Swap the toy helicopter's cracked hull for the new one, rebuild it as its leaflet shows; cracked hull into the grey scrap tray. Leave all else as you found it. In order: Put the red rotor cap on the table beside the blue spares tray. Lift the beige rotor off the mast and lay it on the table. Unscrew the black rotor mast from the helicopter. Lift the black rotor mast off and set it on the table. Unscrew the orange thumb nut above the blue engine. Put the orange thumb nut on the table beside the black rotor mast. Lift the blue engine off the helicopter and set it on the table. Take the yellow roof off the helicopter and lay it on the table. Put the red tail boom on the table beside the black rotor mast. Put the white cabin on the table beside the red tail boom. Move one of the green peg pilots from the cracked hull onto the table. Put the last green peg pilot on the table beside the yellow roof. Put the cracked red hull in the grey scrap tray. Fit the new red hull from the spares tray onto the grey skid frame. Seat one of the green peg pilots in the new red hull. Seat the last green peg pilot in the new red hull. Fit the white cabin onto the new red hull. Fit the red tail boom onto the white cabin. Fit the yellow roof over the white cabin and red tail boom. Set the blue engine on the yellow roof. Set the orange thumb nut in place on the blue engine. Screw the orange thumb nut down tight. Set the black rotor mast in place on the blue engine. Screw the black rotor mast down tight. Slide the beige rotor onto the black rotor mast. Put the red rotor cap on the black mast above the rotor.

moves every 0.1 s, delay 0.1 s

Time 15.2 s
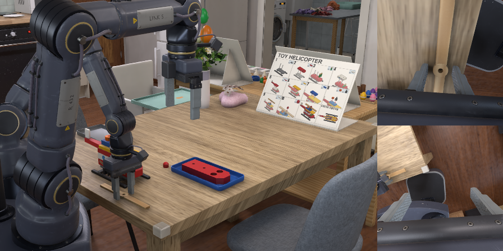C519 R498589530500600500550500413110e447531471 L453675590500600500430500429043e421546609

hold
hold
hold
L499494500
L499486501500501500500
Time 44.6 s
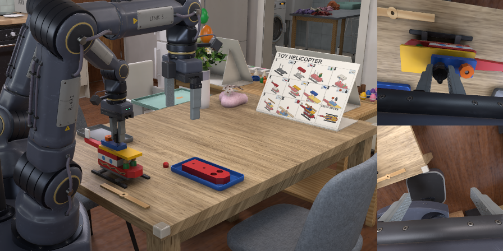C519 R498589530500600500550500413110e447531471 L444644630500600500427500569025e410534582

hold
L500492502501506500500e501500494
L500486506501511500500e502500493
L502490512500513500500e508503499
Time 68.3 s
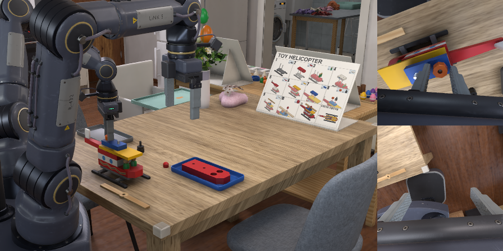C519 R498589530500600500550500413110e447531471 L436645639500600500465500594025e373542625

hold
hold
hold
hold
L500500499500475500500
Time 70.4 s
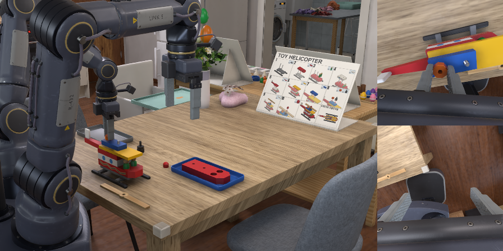C519 R498589530500600500550500413110e447531471 L436645639500600500564500423025e379536616

L499500499500440500500
L499500499500441500500
L499500499500441500500
L499500499500440500500
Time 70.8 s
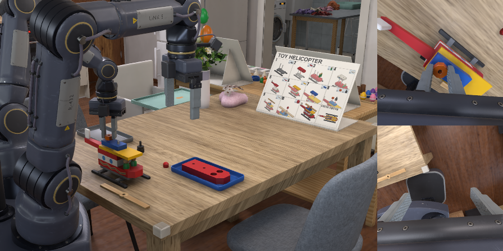C519 R498589530500600500550500413110e447531471 L436645639500600500600500491025e380536616

L499500499500441500500
L499500499500441500500
L499500499500440500500
L500500499500441500500
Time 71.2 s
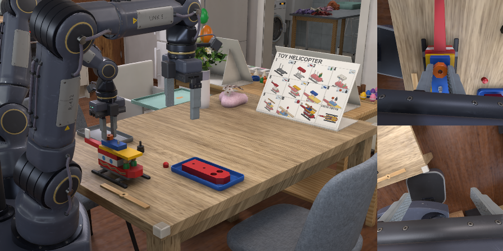C519 R498589530500600500550500413110e447531471 L436645639500600500570500572025e382535614

L500500499500441500500
L500500499500442500500
L500500499500444500511
L500500499500463500500
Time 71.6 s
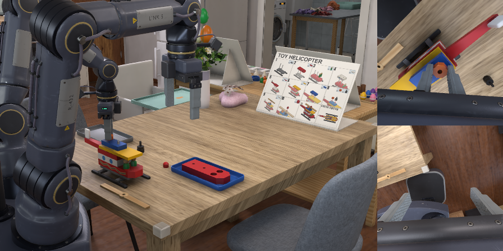C519 R498589530500600500550500413110e447531471 L436645639500600500489500599025e384534611

L500500499500484500500
hold
L499500500500499500500
hold
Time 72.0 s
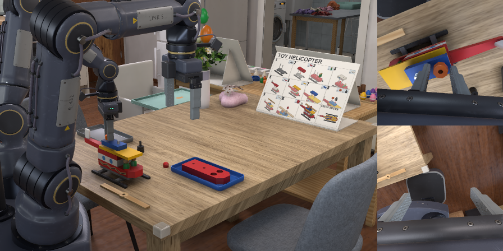C519 R498589530500600500550500413110e447531471 L436645639500600500465500594036e385534611

hold
hold
hold
L499499499500525500500
L499499499500550500500
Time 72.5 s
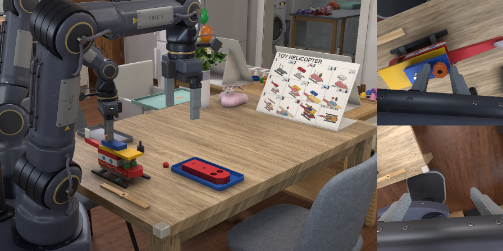C519 R498589530500600500550500413110e447531471 L436645639500600500480500598036e384534611

L499500499500558500500
L500500500500559500500
L500499500500559500500
L499499499500560500500
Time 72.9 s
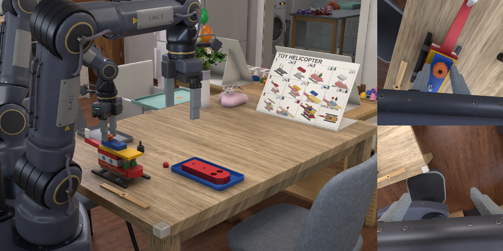C519 R498589530500600500550500413110e447531471 L436645639500600500563500578036e383535613

L499500499500559500500e494503507
L499500500500560500500
L499499500499558500500
L500499499499559500500
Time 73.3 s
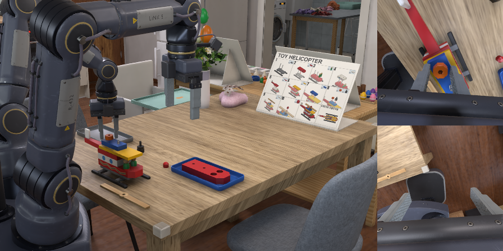C519 R498589530500600500550500413110e447531471 L436645639500600500599500511036e381536615

L500499499500559500500
L499499499500560500500
L499499499500559500500
L500500500500560500500
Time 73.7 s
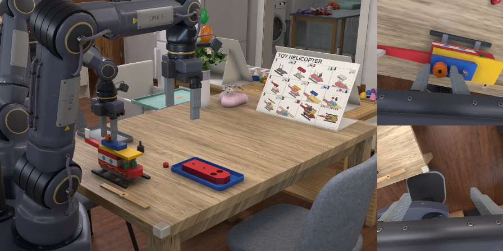C519 R498589530500600500550500413110e447531471 L436645639500600500571500430036e379537616

L500500500500559500500
L499499500500559500500
L499499499500560500500
L499499499500559500500
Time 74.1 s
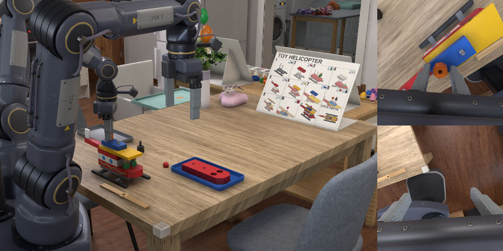C519 R498589530500600500550500413110e447531471 L436645639500600500479500402036e378538618

L499500499500559500500
L499500499500559500500
L499499500500560500500
L499499500500560500500e495504507
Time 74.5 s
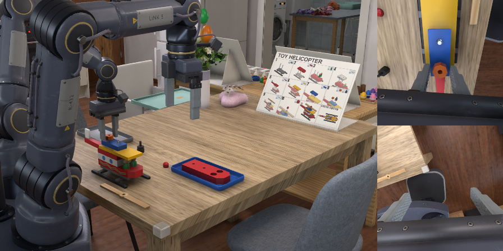C519 R498589530500600500550500413110e447531471 L436645639500600500410500456036e376539620

L500499499500558500500
L499500499500560500500
L499499499500560500500
L499499500500560500500
